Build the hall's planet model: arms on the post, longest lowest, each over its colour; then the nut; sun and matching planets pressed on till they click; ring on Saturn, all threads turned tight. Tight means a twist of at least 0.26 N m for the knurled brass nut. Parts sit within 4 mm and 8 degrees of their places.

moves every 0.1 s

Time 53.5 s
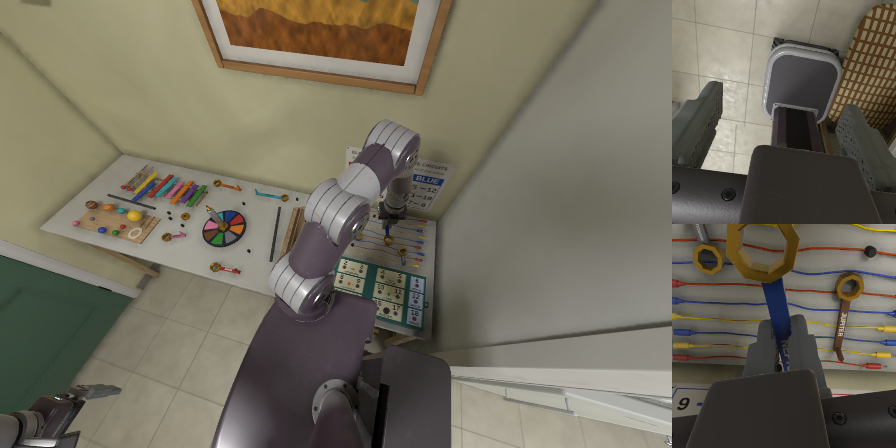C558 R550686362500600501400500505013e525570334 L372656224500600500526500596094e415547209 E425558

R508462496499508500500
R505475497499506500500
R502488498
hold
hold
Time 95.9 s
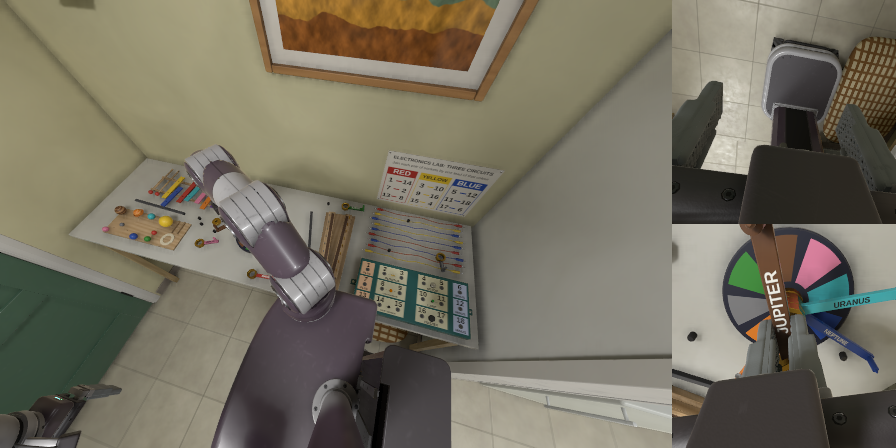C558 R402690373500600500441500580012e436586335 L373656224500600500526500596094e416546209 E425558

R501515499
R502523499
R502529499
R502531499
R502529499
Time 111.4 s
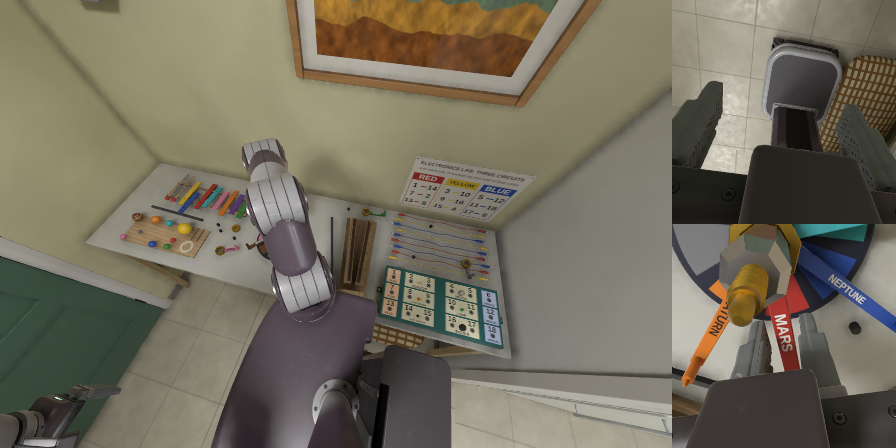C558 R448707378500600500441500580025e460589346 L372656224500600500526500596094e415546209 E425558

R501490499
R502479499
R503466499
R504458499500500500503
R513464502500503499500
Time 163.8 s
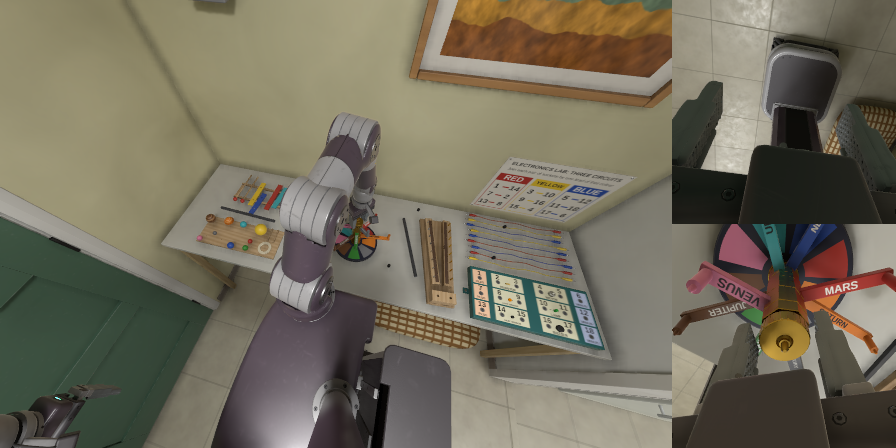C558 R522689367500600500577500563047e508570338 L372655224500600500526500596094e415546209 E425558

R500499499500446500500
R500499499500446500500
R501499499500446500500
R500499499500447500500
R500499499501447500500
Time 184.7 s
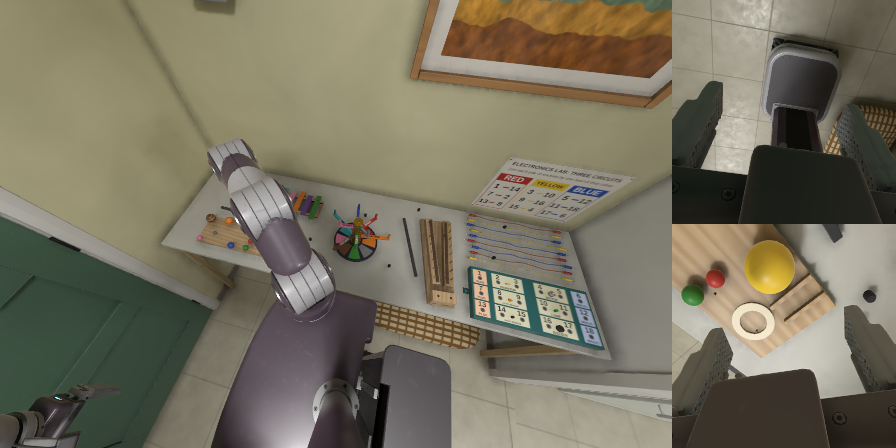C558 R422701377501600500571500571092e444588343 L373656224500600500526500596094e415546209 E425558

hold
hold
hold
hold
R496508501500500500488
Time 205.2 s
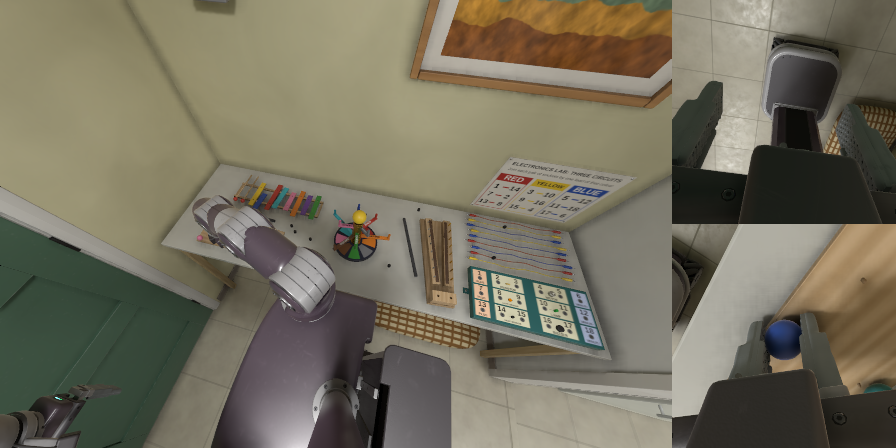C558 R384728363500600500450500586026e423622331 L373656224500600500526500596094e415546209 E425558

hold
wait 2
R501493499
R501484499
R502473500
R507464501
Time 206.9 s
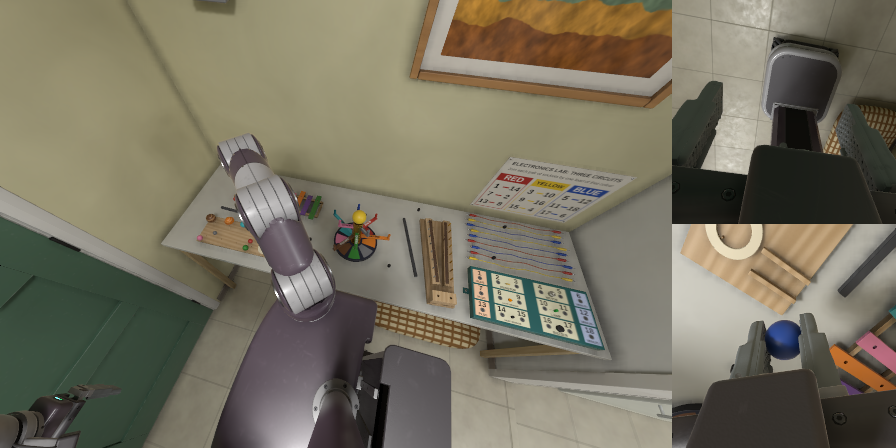C558 R434701378499600500449500586026e451585345 L372656224500600500526500596094e415546209 E425558

R562499518
R561499519
R561499519
R562499518501499499500
R562499518
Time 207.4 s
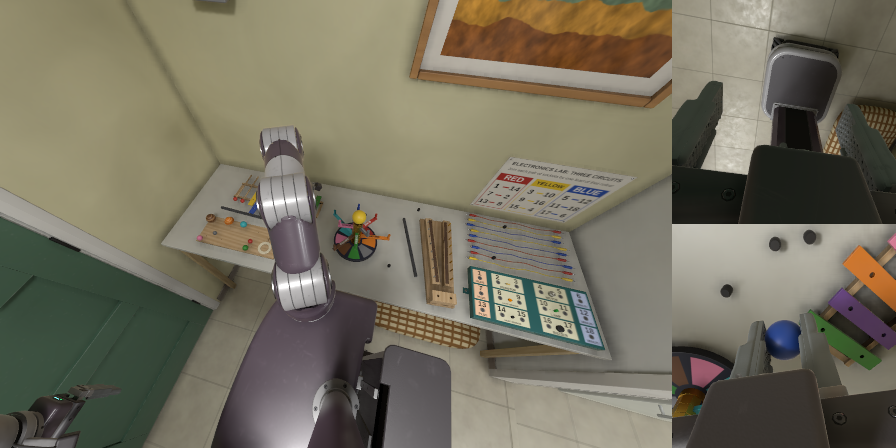C558 R463701387499600500449500586026e472585352 L372656224500600500526500596094e415546209 E425558

R562499519
R562500518
R562501519
R561502518
R561502518
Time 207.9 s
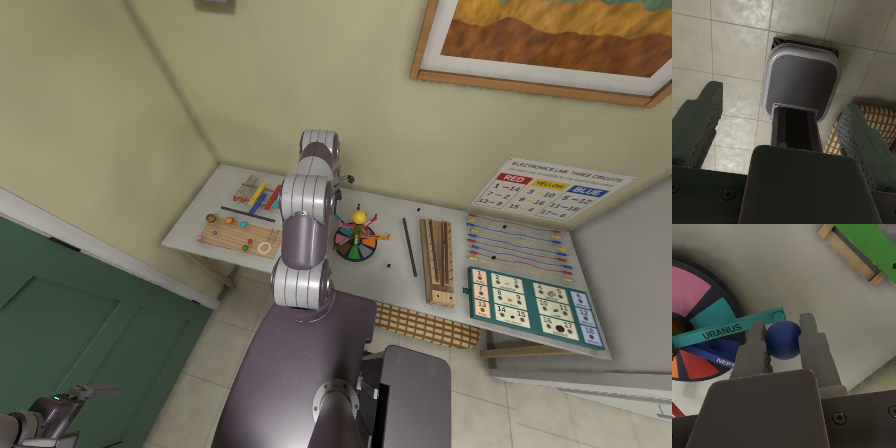C558 R498702397499600500448500586026e492590355 L372655224500600500526500596094e415546209 E425558

R559503517
R555503516501499499500
R545502513
R532501509
R519500505
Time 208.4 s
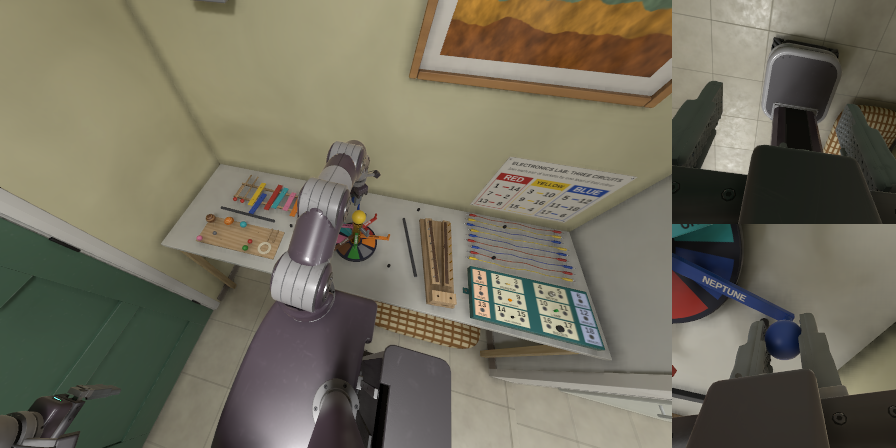C558 R523704405499600500448500585026e506600356 L372655224500600500526500596094e414546209 E425558

hold
hold
R500499499
hold
hold
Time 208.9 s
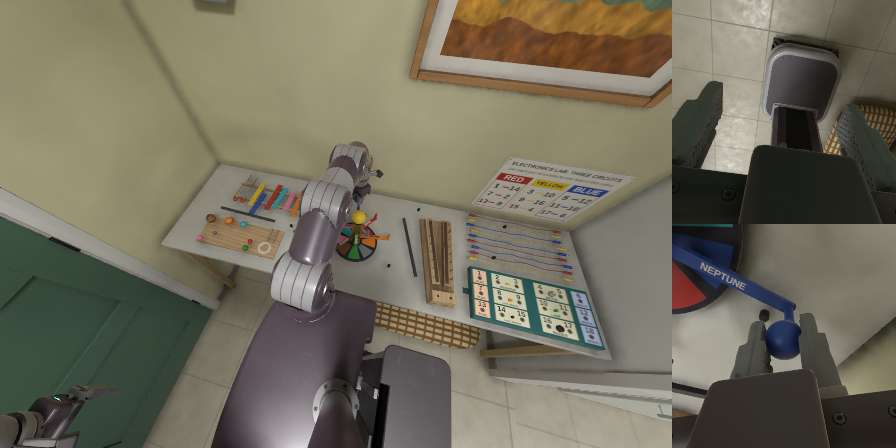C558 R525704406500600500448500585026e507601356 L372655224500600500526500596094e414546209 E425558

R505504503
R509510507
R508515506
R505516504500500499500
R503513501
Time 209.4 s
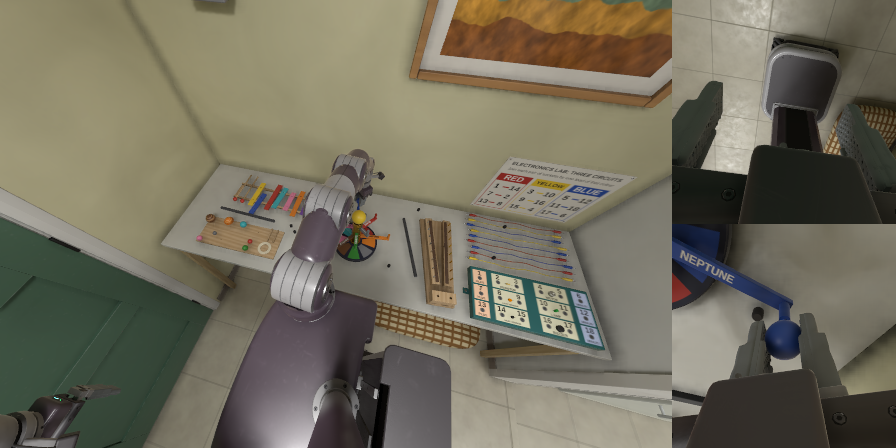C558 R528711408500600499447501585026e509610357 L372655224500600500526500596094e414546209 E425558

R501508499
R500504499
hold
hold
hold
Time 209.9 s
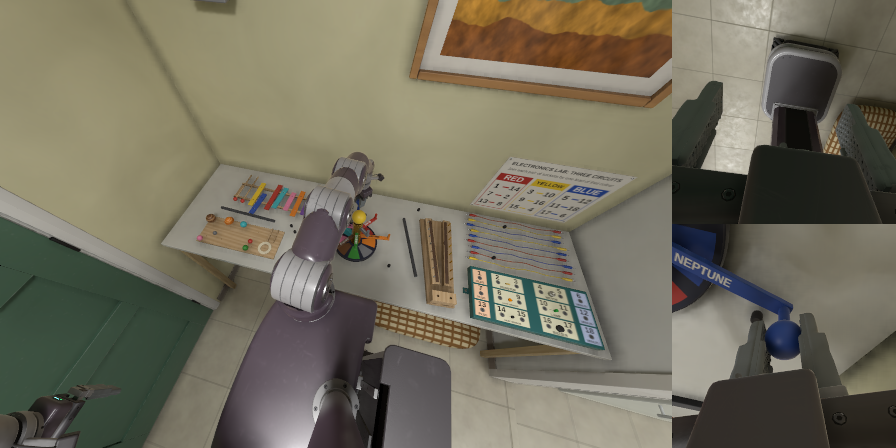C558 R528712409500600500447501585026e509613358 L372656224500600500526500596094e415546209 E425558

R500502499
R500504499
R500505499
R500506499
R500506499
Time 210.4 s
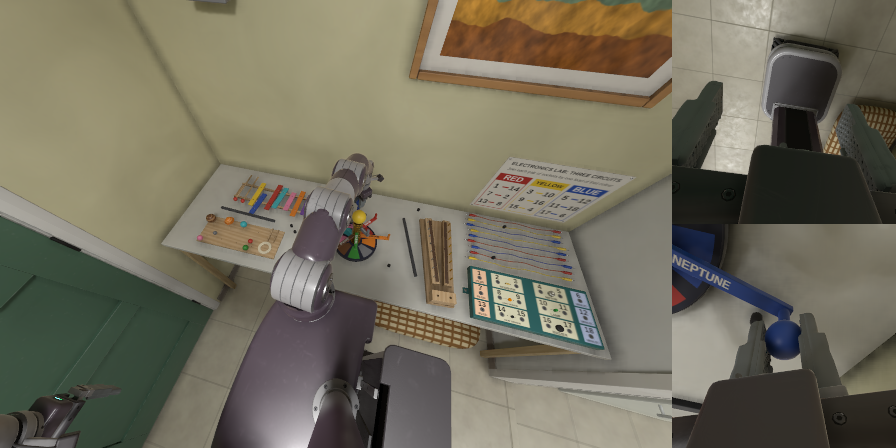C558 R528713409501600500447500585026e509614358 L372656225500600500526500597094e415546210 E425558

hold
hold
R500503500
R500500500500500500515
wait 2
R500498499
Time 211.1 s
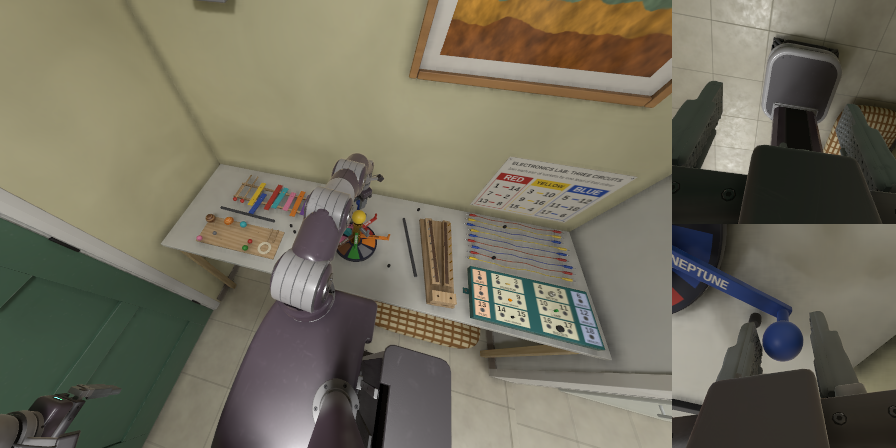C558 R528714409500600499448501585041e509614357 L372655224500600500526500596094e414546209 E425558

R500495498
R500487498
R499478499
R495470498500499500500
R488468496500497500506
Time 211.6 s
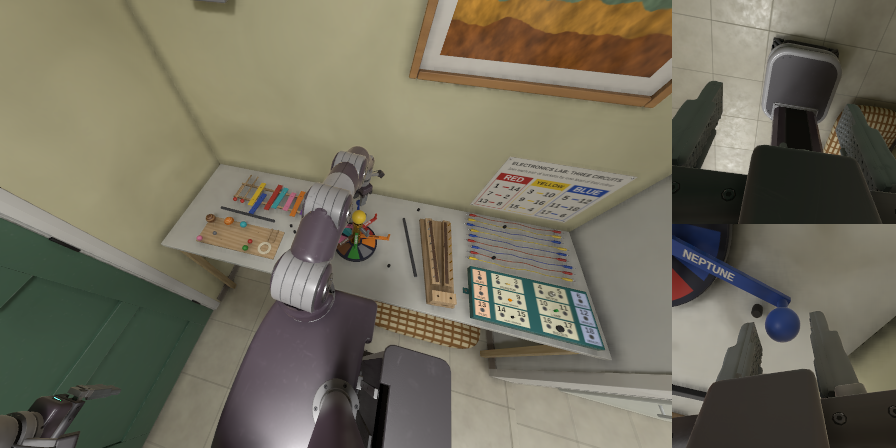C558 R528707409501600500447500585041e508606357 L372655224500600500526500597094e414546209 E425558

R474478492500494500500
R459490488499491501507
R447499485499488501500
R441502484500486500507
R438503483500486500500
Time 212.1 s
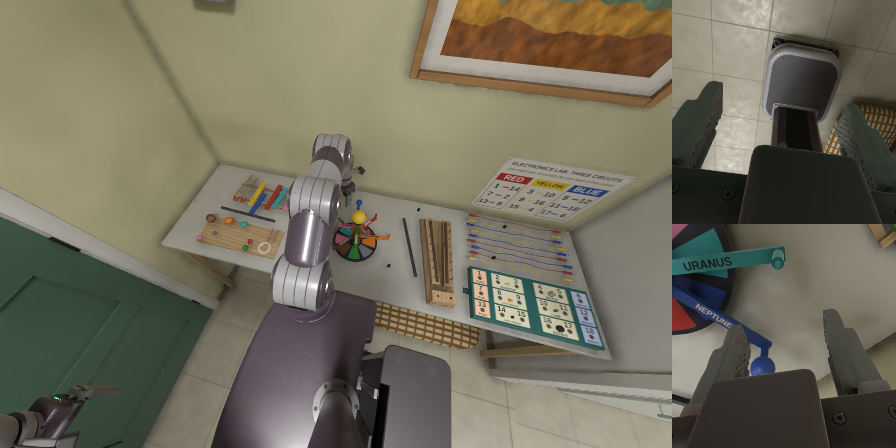C558 R505701403501600500433500574061e495592356 L372655224500600500526500596094e414546209 E425558

R437503483500486501507
R438503482499486501500
R438503482499486501506
R437503483500486501500
R437504482500486501507
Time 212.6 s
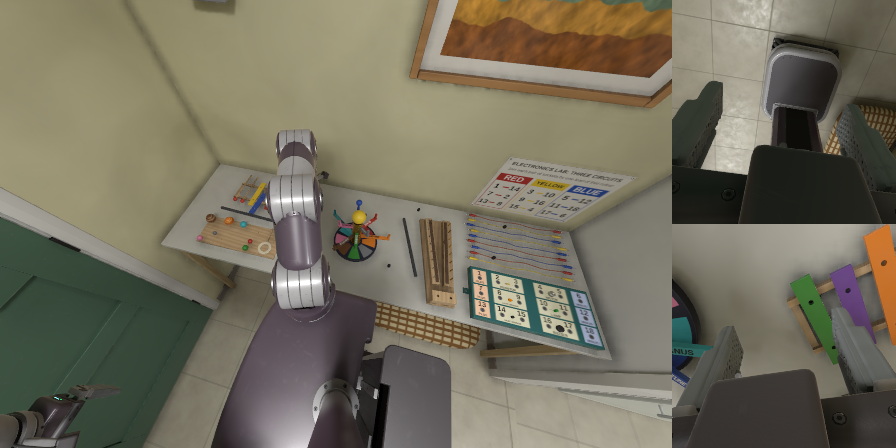C558 R471703394501600500416500554074e475589355 L372656224500600500526500596094e415546209 E425558

R438503482500486501500
R439503483500486501505
R443503484500487501500
R450502486500488501500
R464501490500491501500
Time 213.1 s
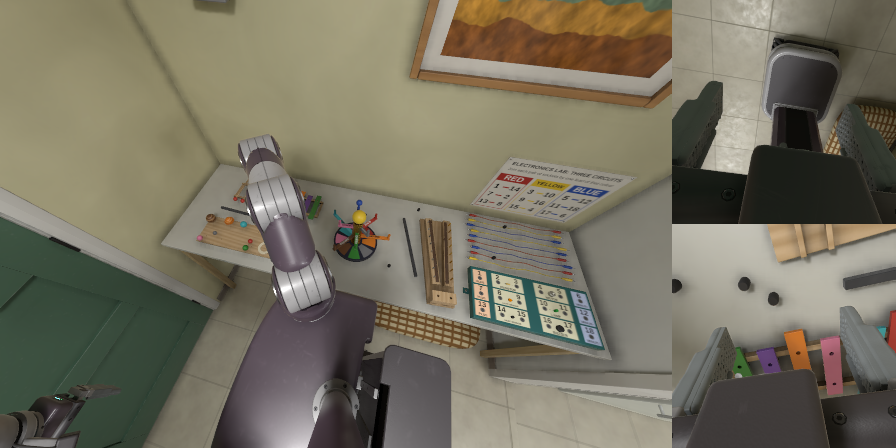C558 R441705387501600500405501532086e455590350 L372656224500600500526500596094e415546209 E425558

R477501493500495501500
R489500496500498501500
R497499498500499501503
hold
hold
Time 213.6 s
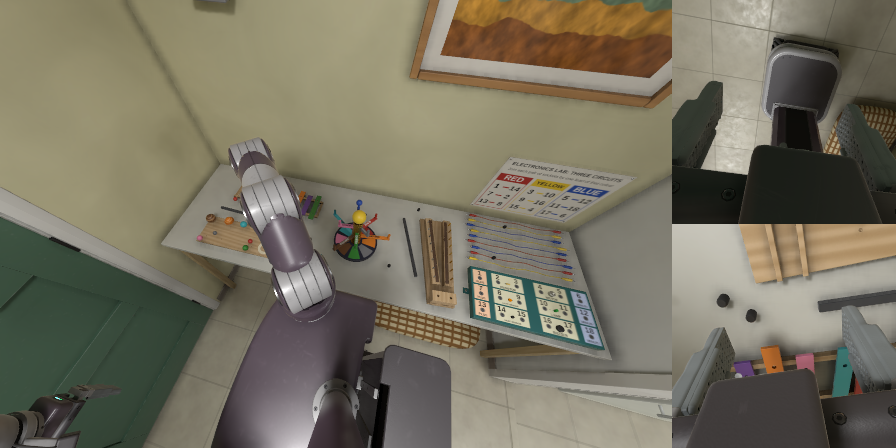C558 R434705385500600500404500527089e452591349 L372656224500600500526500596094e415546209 E425558

hold
hold
B504500500
B513500501
B527501501
B540502501
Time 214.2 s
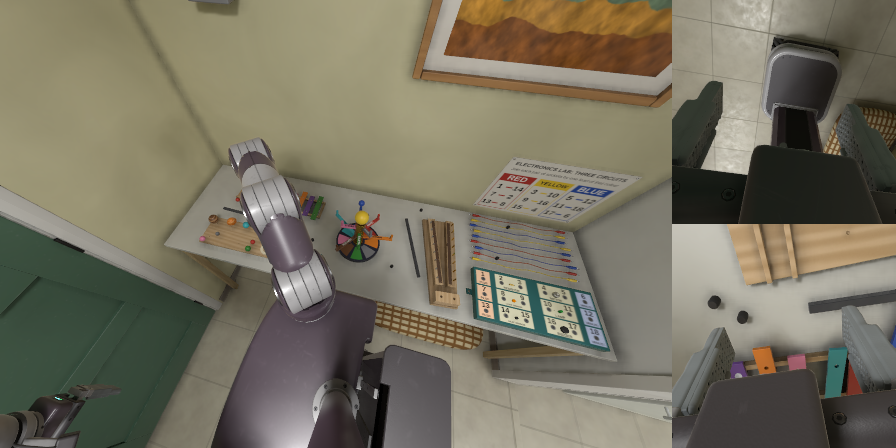C558 R433705385499600500404499527089e449591349 L371655225499600500526500597094e412546209 E425558

B550502501
B554502502
B554502502
B549502502
B540501501
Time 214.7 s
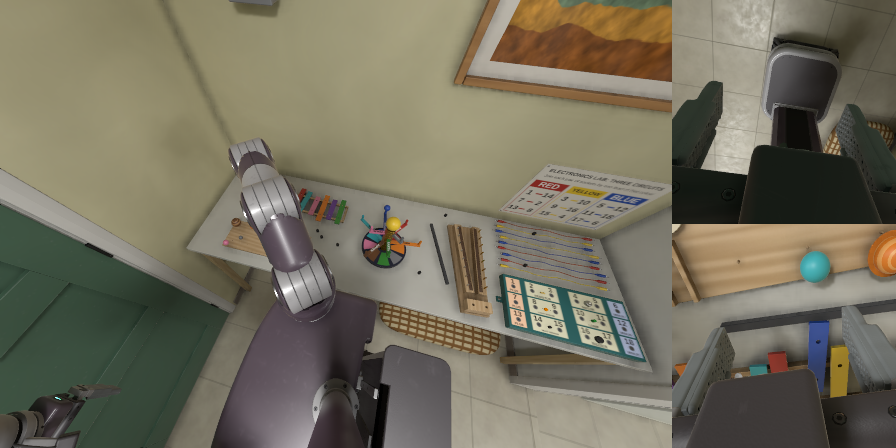C558 R435706385500600500404500527089e453591348 L373656224500600500526500596094e417546208 E425558

B528501501
B514500500
hold
hold
hold
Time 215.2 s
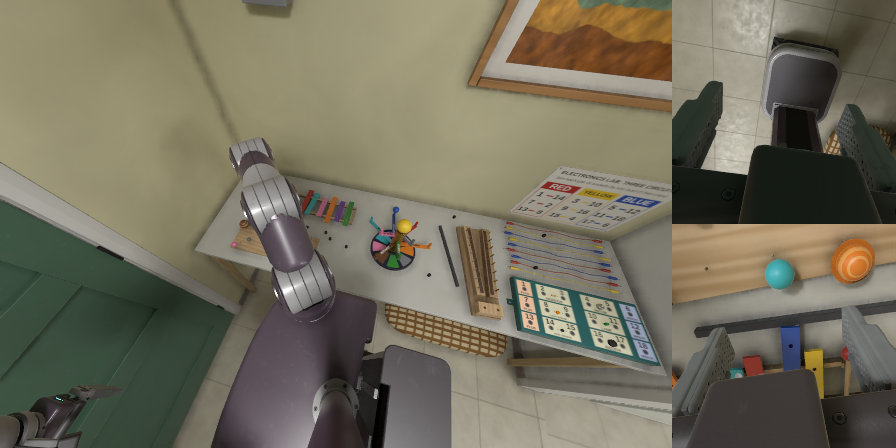C558 R436705385500600500404500527089e453591349 L373655224500600500526500596094e417545208 E425558

hold
hold
hold
hold
hold
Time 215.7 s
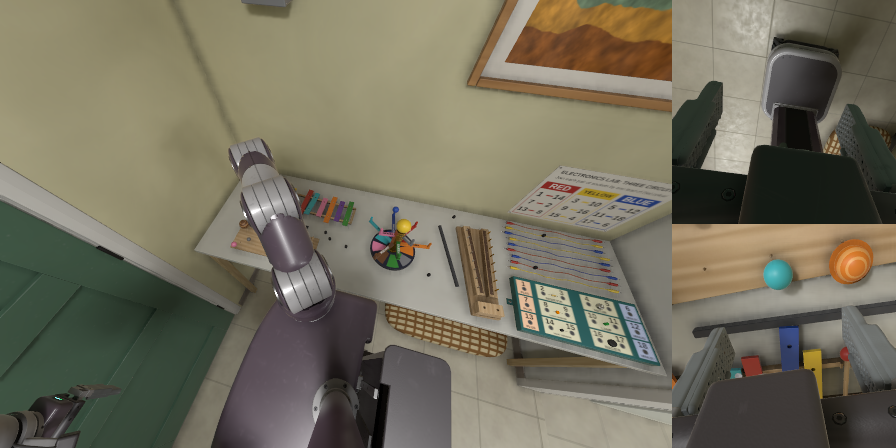C558 R435705385500600500404500527089e452591349 L373656224500600500526500596094e416546209 E425558

hold
R500508495500495500483
R498518491500489500460
R497528488500484500462
R497534487500482500491
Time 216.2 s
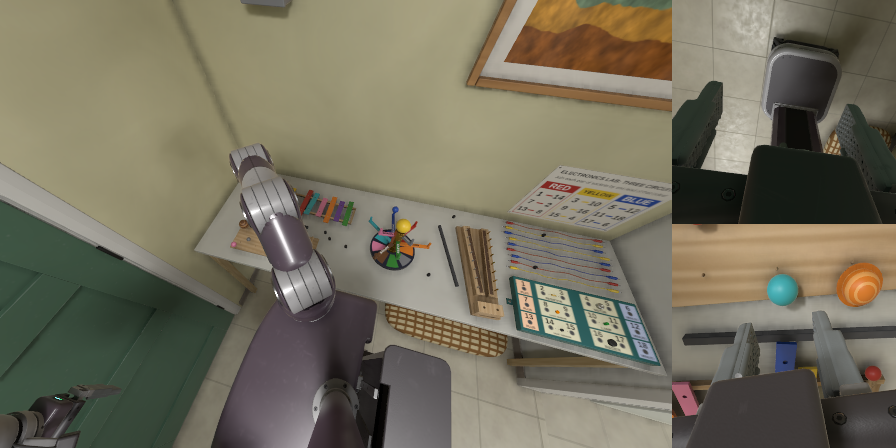C558 R434713382500600500401500513045e450597349 L372656224500600500526500596094e415546209 E425558

R499534490501488500500
R500529495501495500500
R500521498
R501513499
R501506499
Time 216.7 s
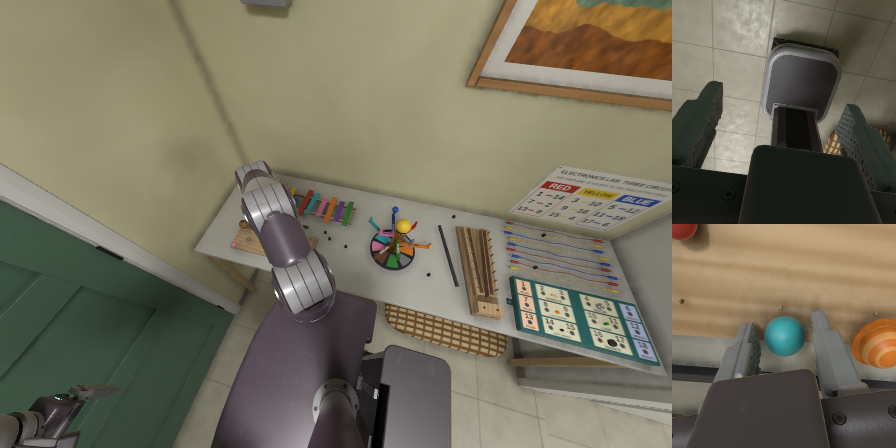C558 R433726380500600500400500501043e448609350 L372656224500600500526500596094e415546209 E425558

hold
hold
hold
R500499499
R499499499500500500460
R499498499500500500460
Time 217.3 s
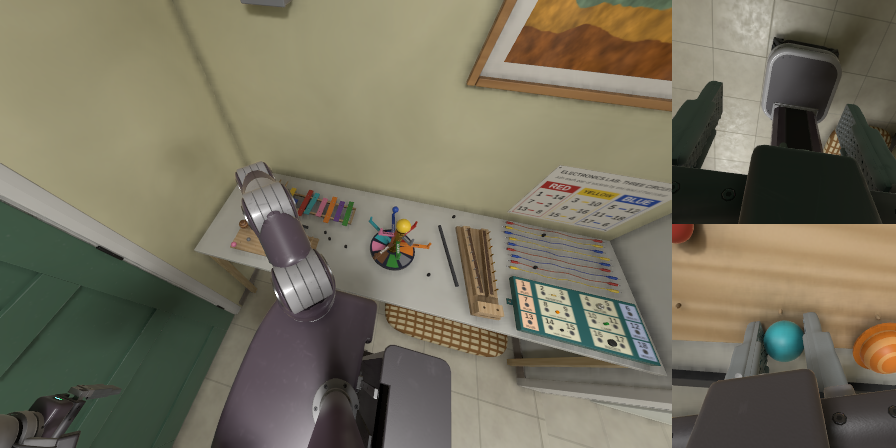C558 R433728380500600500400500501028e448610350 L372656224500600500526500596094e415546209 E425558

R500498499500500500468
R501499499
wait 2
R501497499
R501489499
R501479499
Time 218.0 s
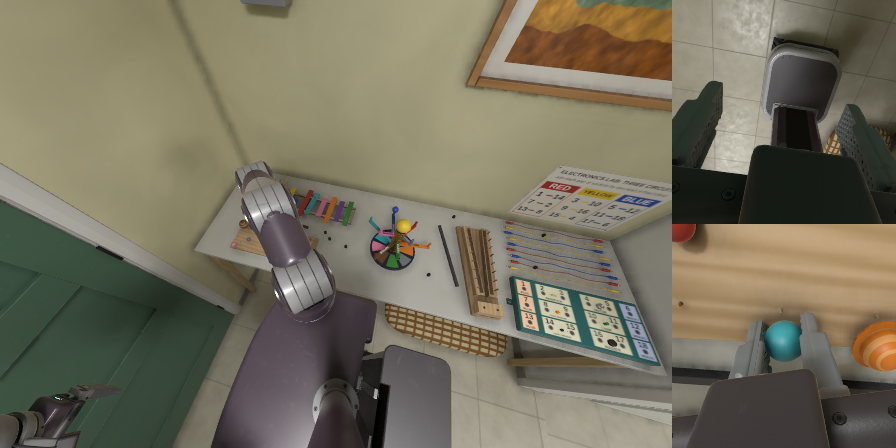C558 R433726380500600500400500501027e448608349 L372656224500600500526500596094e415546209 E425558

R505469499
R511464500500502500500
R525471500500505500500
R540480501499509500500
R553487502499511500500
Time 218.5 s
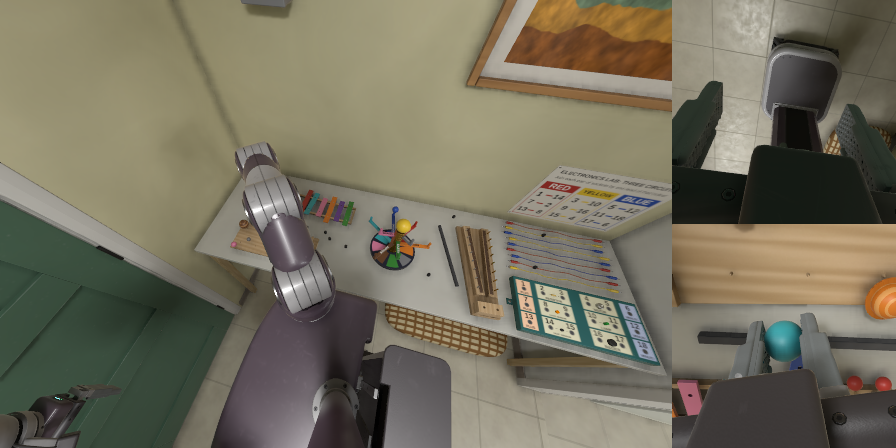C558 R443712380500600500400499509027e456593350 L373656224500600500526500596094e415546209 E425558

R560490503500512500500
R563492502500513499500
R563492502500513499500
R563492502500513499500
R563492502500513499500
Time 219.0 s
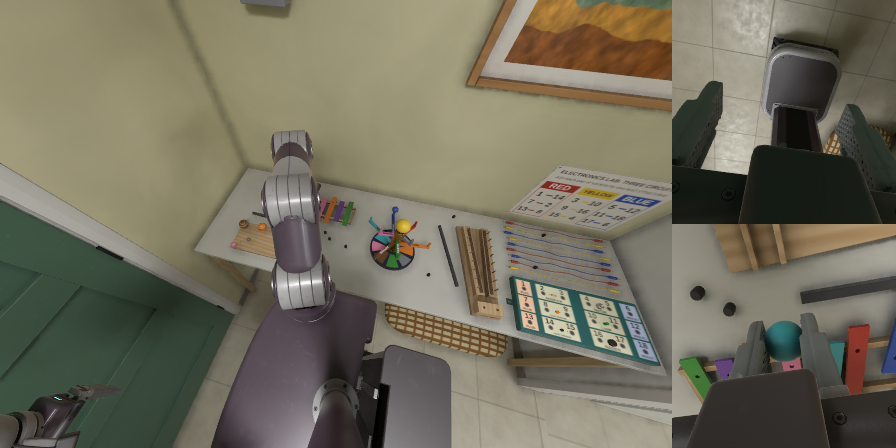C558 R475707382499600500405499532027e477587352 L372656224500600500526500596094e415546209 E425558

R563491502500513499500
R563491502500513499500
R564492502500513499500
R564492502499514499500
R563492502499513499500
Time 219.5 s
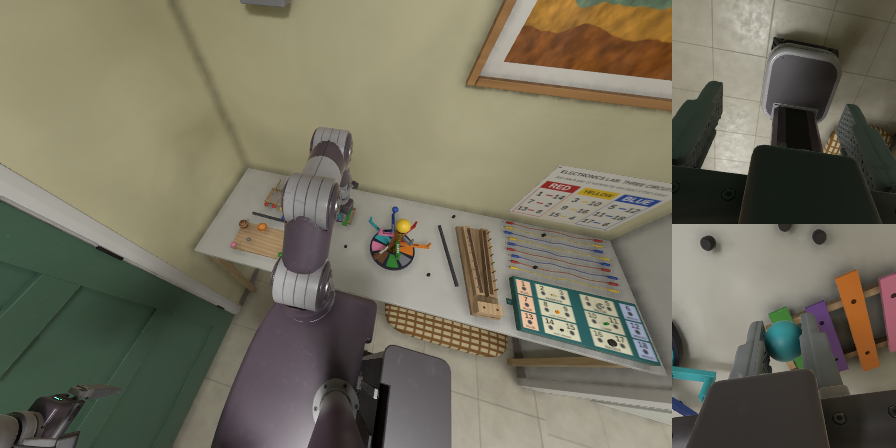C558 R507703383499600500416499554027e499585351 L372655224500600500526500596094e414546209 E425558

R562492502500513499500
R558492501500512499500
R551493501500511499500
R538495501500508499500
R526496500500505499500
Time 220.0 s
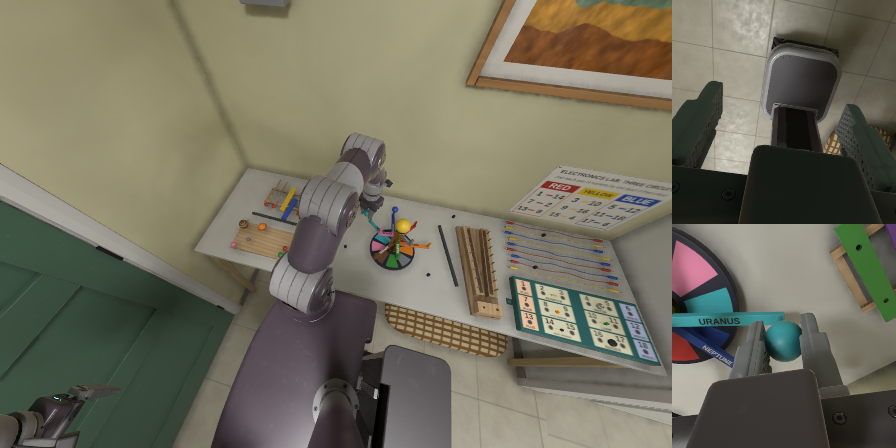C558 R535700384499600500428500570027e515587347 L372655224500600500526500596094e414546209 E425558

R513498499
hold
hold
hold
hold
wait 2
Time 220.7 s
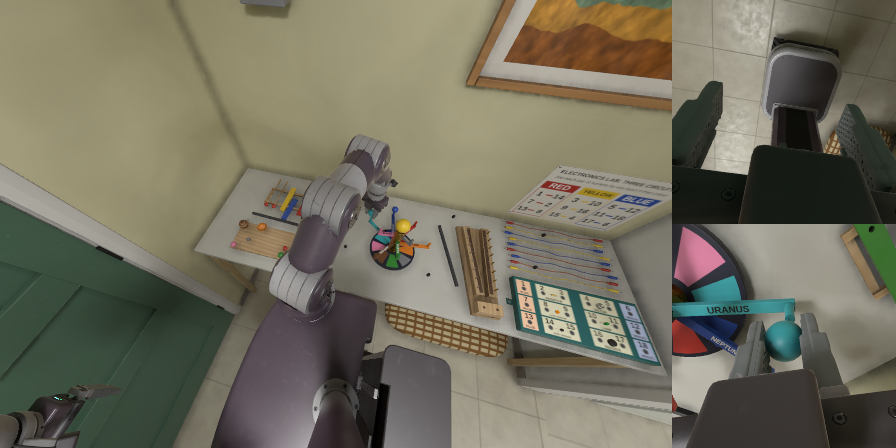C558 R538700384500600500430500571027e517588347 L372655224500600500526500596094e414546209 E425558

R499499499
hold
hold
hold
R503506503
R505512507
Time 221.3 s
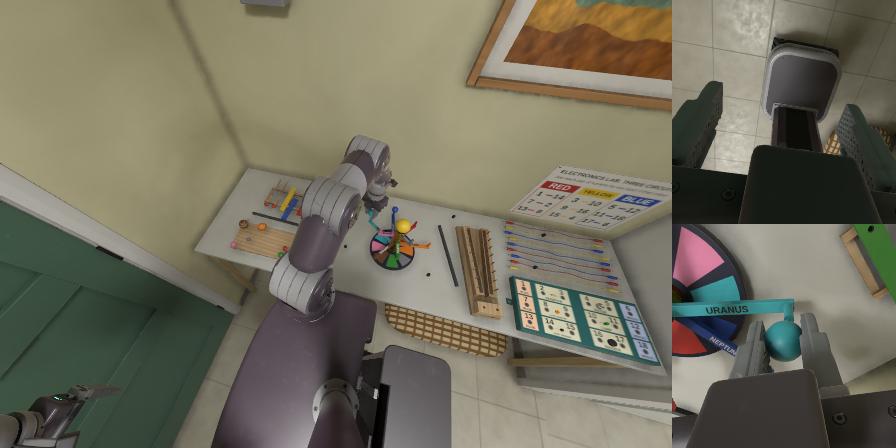C558 R538701385500600500430500571027e517589347 L372655224500600500526500596094e414546209 E425558

R504515506
R503515504
R501513501
R500508499
hold
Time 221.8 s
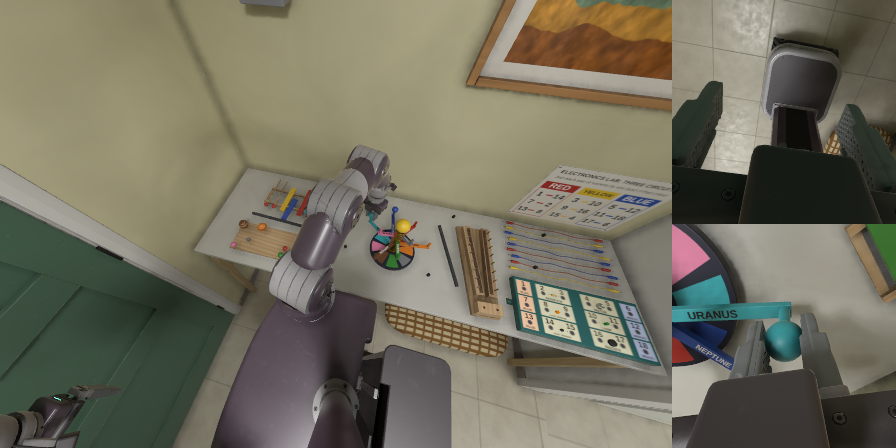C558 R540708387500600500430500571027e518597349 L372655224500600500526500596094e414546209 E425558

R500500499
hold
hold
R500502499
R500505499
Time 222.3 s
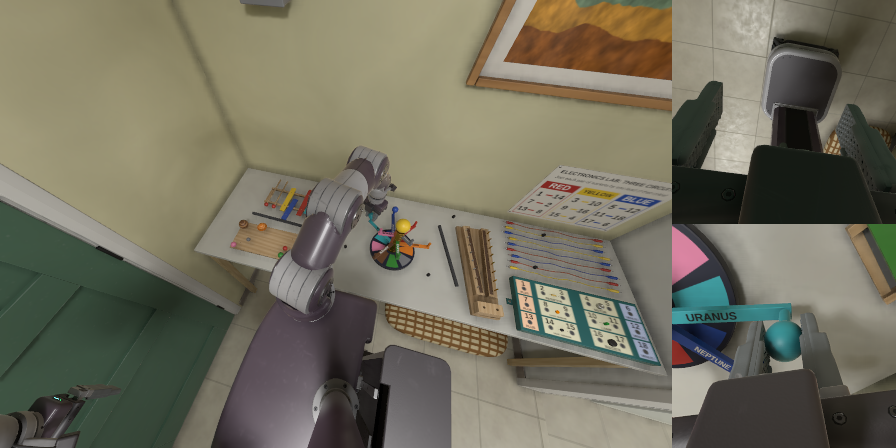C558 R540709387500600500430500571027e518598349 L372655224500600500526500596094e414546209 E425558

R500506499
R500508498
hold
hold
hold
R500504498
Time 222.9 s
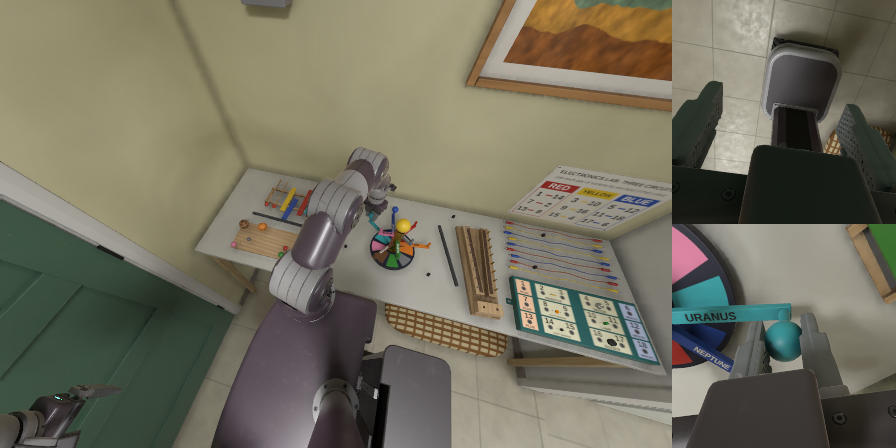C558 R540709388500600500430500571027e519599350 L372656225500600500526500596094e415546210 E425558

R500501499500500500515
R500500499
R500499499
hold
R499496498
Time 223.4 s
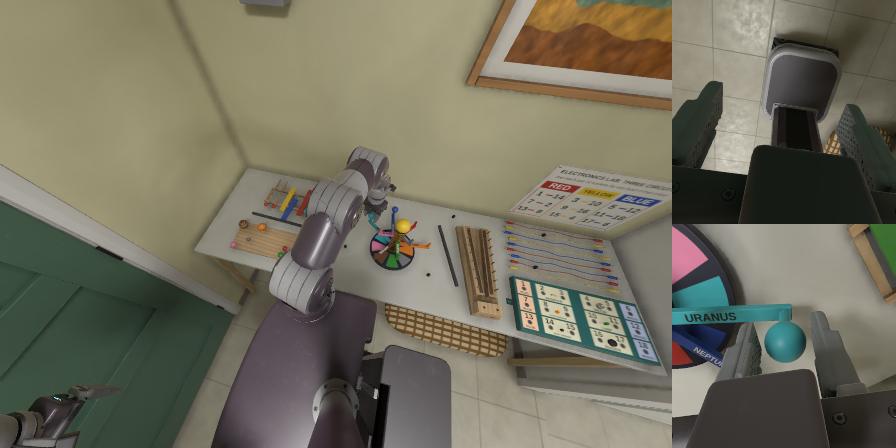C558 R540709387500600500430500571042e518598349 L372655224500600500526500596094e414546209 E425558

R499489499
R499479499500500500504
R496470499
R489468499500499501520
R475478500500498501500
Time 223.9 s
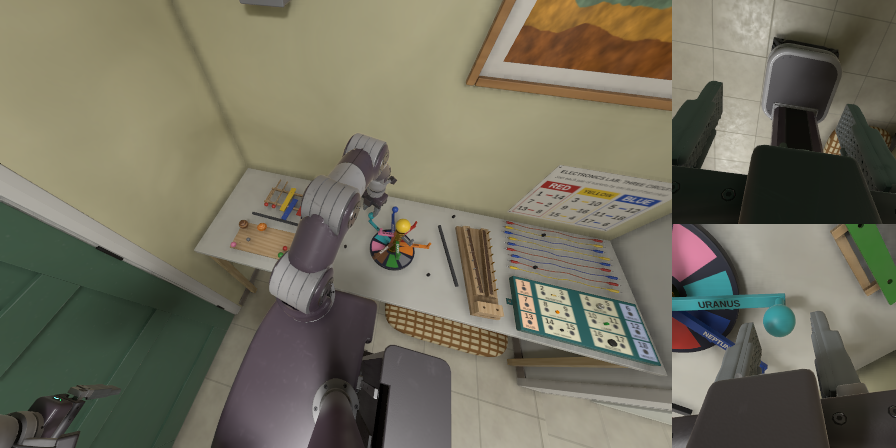C558 R536697387500600500429500571042e516588347 L372655224500600500526500596094e414546209 E425558

R460490500500498500539
R448499500500497500500
R440503500500496500525
R437504500500496500500
R436504500500496501500
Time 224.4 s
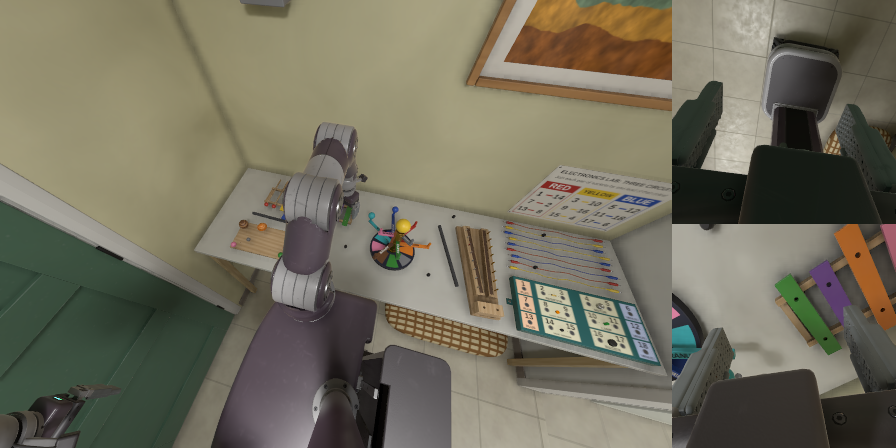C558 R507697387501600500425501566092e500582350 L372655224500600500526500596094e415546209 E425558

R436505499500496501500
R436504500500496501500
R436504500500496501500
R436504499500496501500
R436505499500496501500
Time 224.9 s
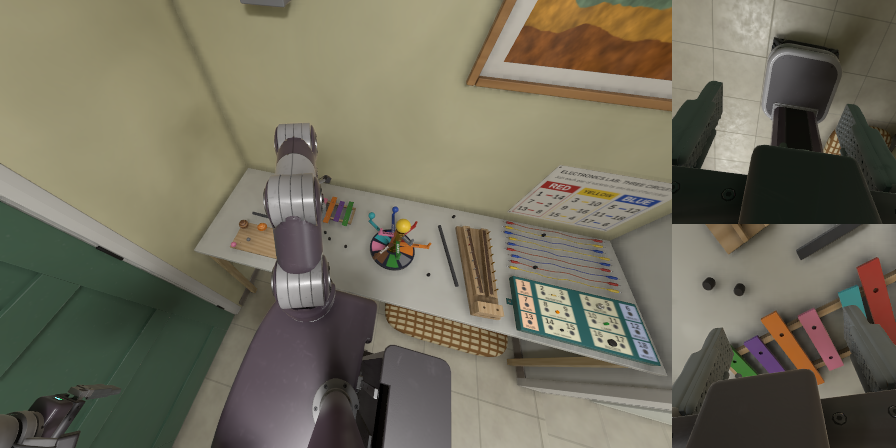C558 R473700388501600500420501560092e478583352 L372656224500600500526500596094e415546209 E425558

R437505500500496501500
R437504499500497501500
R436504500500496501500
R437504499500496501500
R438504499500496502500
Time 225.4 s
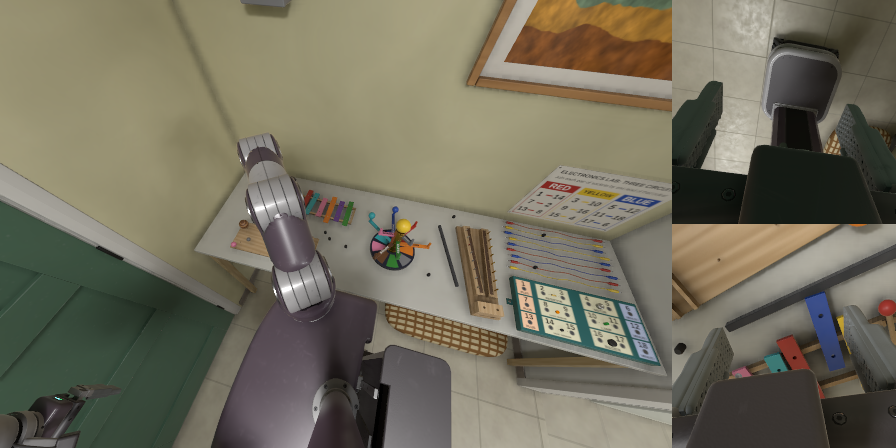C558 R439703389501600500416501555092e457589351 L372656224500600500526500596094e415546209 E425558

R441504499500497502500
R447503499501497501500
R461502499501497501500
R474501500
R487500500
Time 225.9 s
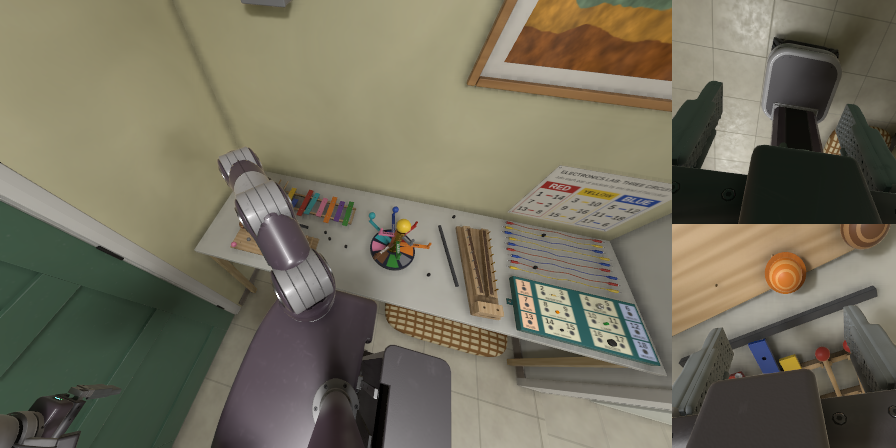C558 R419705389501600500414500551092e444597348 L373656224500600500526500596094e415546209 E425558

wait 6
R501498499
hold
hold
R501499499
hold
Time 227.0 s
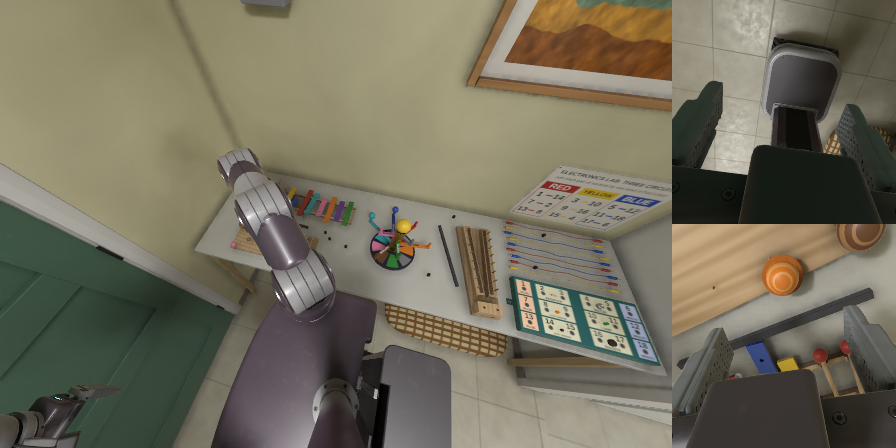C558 R418705389500600500414500551092e443598348 L372656224500600500526500596094e415546209 E425558

R500503498500500500486
R497512494
R495523491500500500471
R494531490
R495534492
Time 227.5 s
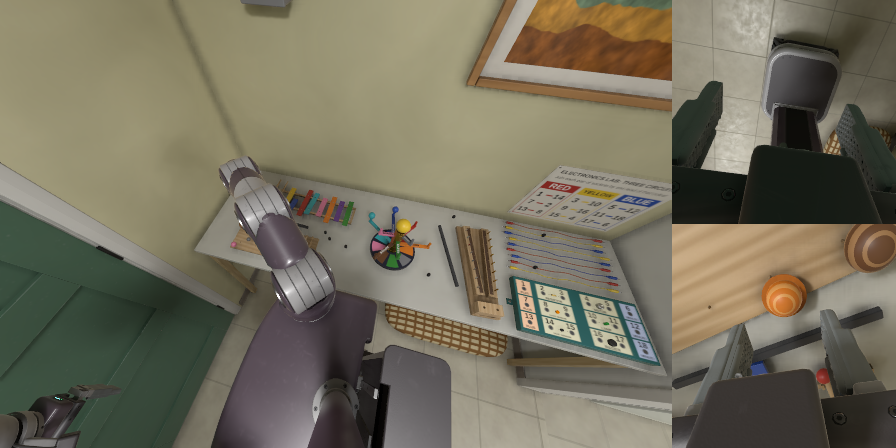C558 R416714387500600500414500551057e441605348 L372656224500600500526500596094e415546209 E425558

R498532496
R500525498
R501517498
R501510499
hold
